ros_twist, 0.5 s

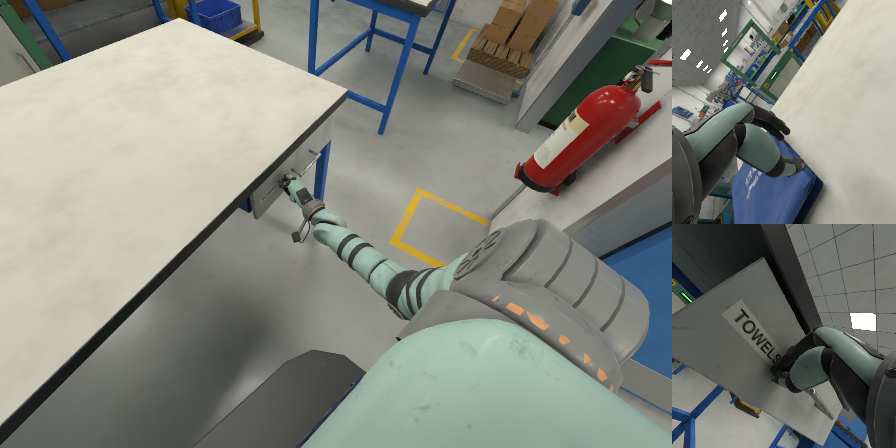R 589 -361 690, 86 -5 -50, 50 -2 86, 0, tips 10 31 103, 18 37 104, 3 40 104. L 467 360 1001, 17 0 -98, -98 0 -17, 38, tips 13 -14 104, 18 -64 105, 4 -65 105. Base. Head -43 49. Camera 140 -53 1308, 34 -45 -83, -67 -73 12

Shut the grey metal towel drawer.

right_twist: {linear: {x: 0.010, y: 0.002, z: 0.000}, angular: {x: 0.00, y: 0.00, z: 0.00}}
right_gripper: {position: 0.000}
right_thumb: {thumb_x: 0.000, thumb_y: 0.000, thumb_z: 0.000}
right_index: {index_x: 0.000, index_y: 0.000, index_z: 0.000}
right_middle: {middle_x: 0.000, middle_y: 0.000, middle_z: 0.000}
left_twist: {linear: {x: 0.000, y: 0.000, z: 0.000}, angular: {x: 0.00, y: 0.00, z: 0.00}}
left_gripper: {position: 0.038}
left_thumb: {thumb_x: 0.000, thumb_y: 0.000, thumb_z: 0.000}
left_index: {index_x: 0.000, index_y: 0.000, index_z: 0.000}
left_middle: {middle_x: 0.000, middle_y: 0.000, middle_z: 0.000}
cmd_vel: {linear: {x: 0.000, y: 0.000}, angular: {z: 0.000}}
head: {pan: 0.00, tilt: 0.00}
